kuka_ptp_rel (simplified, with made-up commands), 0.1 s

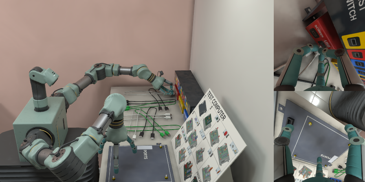R joints 123 53 -89 111 -113 138 100, 388 -271 84, 0 0 -100, 0 100 0, 142, tips 0 -82 147, 71 41 147, -71 41 147. L joints 114 58 -113 73 -101 45 3, 710 471 28, 80 -4 -60, 60 -4 80, 5, tips 0 5 141, 13 -3 144, -13 0 143. Torso joints 83. Base. Camera 446 -1233 805, 2 91 -41, 100 -2 0

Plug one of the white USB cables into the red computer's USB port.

L: PTP_REL {A1 -0.14, A2 -0.16, A3 0.08, A4 -0.36, A5 0.24, A6 -0.02, A7 -0.29}
L: GRIP(8.6)
